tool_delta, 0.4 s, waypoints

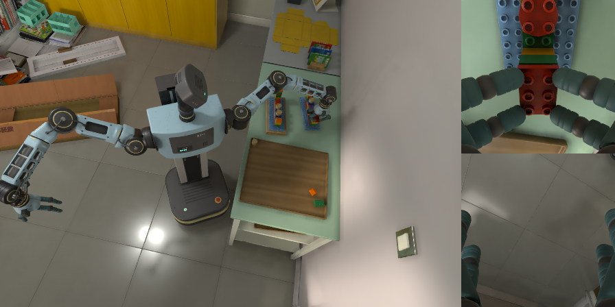R -721 1130 325, 0 100 0, 95 0 31, 112, tips 19 -66 131, 19 66 131, -19 66 131, -19 -66 131. L 576 1275 944, 1 100 1, 100 -1 1, 20, tips 19 18 109, 19 -18 108, -19 -18 108, -19 18 109. Base. Camera 1358, 5 88 48, 100 -5 0

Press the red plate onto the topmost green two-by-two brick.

R500500500500500500500 L502500510500500500486t500496497i500507496m500508495r500493496 B500500500
